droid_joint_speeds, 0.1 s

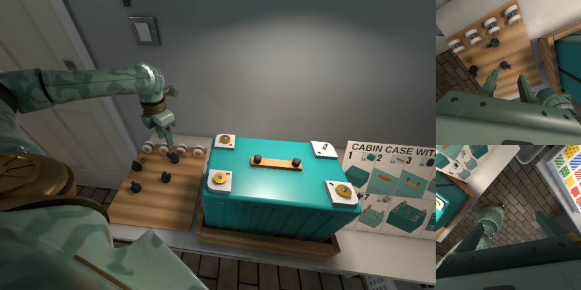R joints 117 -23 67 96 -2 159 28, 415 -391 500, 0 0 -100, 0 -100 0, 110. L joints 72 90 -71 114 117 -98 -132, 379 461 216, 2 -1 -100, -11 -99 1, 42. Torso joints 306. Base. Head 38 45. Camera 143 50 624, 56 43 -71, 61 -79 0

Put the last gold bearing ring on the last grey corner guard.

[0.00, 0.00, 0.00, 0.00, 0.00, 0.00, 0.00, 0.00, -0.26, 0.13, -0.20, -0.54, -0.16, 0.57, -0.24, 0.62, 0.000, 0.000, 0.000, 0.00, 0.00, 0.00]
